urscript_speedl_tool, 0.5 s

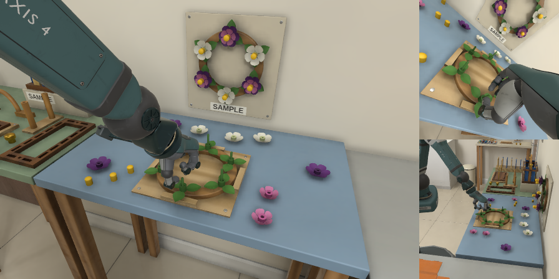R -52 362 424, 1 100 0, 54 0 84, 9, tips 18 30 106, 18 64 107, 7 44 73. Base. Camera 407, 1 52 85, 100 -2 0

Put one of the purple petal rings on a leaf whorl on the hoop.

speedl(in_tool([0.184, -0.023, -0.040, 0.00, -0.03, -0.46]), a=5)
rq_move(231)
set_thumb([0.000, 0.000, 0.000])
set_index([0.000, 0.000, 0.000])
set_middle([0.000, 0.000, 0.000])
set_base([0.000, 0.000, 0.000])
